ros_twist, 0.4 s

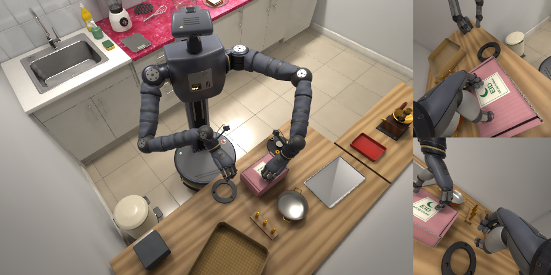R 575 7 173, 29 11 -95, 89 34 31, 18, tips 15 30 124, 21 63 125, 4 63 125, -12 64 121, -27 65 109. L 586 215 95, -11 7 -99, -35 93 10, 69, tips 15 -4 124, 21 -89 126, 4 -88 125, -13 -90 122, -28 -91 109. Base. Camera 1057 -192 1220, -56 12 -82, 28 96 -5

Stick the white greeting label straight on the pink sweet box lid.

right_twist: {linear: {x: 0.002, y: -0.003, z: -0.002}, angular: {x: 0.00, y: 0.00, z: 0.00}}
right_gripper: {position: 0.018}
right_thumb: {thumb_x: 0.000, thumb_y: 0.000, thumb_z: 0.000}
right_index: {index_x: 0.000, index_y: 0.000, index_z: 0.000}
right_middle: {middle_x: 0.000, middle_y: 0.000, middle_z: 0.000}
right_ring: {ring_x: 0.000, ring_y: 0.000, ring_z: 0.000}
right_little: {little_x: 0.000, little_y: 0.000, little_z: 0.000}
left_twist: {linear: {x: 0.000, y: 0.000, z: 0.000}, angular: {x: 0.00, y: 0.00, z: 0.00}}
left_gripper: {position: 0.073}
left_thumb: {thumb_x: 0.000, thumb_y: 0.000, thumb_z: 0.000}
left_index: {index_x: 0.000, index_y: 0.000, index_z: 0.000}
left_middle: {middle_x: -0.003, middle_y: -0.003, middle_z: -0.002}
left_ring: {ring_x: 0.000, ring_y: 0.000, ring_z: 0.000}
left_little: {little_x: 0.000, little_y: 0.000, little_z: 0.000}
cmd_vel: {linear: {x: 0.000, y: 0.000}, angular: {z: 0.000}}
